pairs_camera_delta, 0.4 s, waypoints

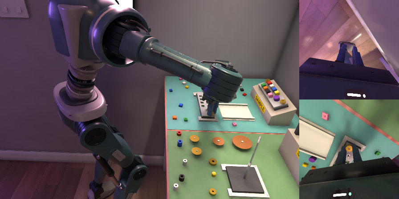R 269 53 1002, -1 82 57, -77 36 -53, 20. L -433 229 1499, -2 83 55, 83 -29 47, 21. Base. Camera 1454, 1 -82 -57

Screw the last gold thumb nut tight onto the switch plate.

R: position x=+0 y=+0 z=+0 rotation rx=-0.4 ry=+32.7 rz=+22.8 grip=+15 | base forward=+0 left=+0 turn_left=+0.0
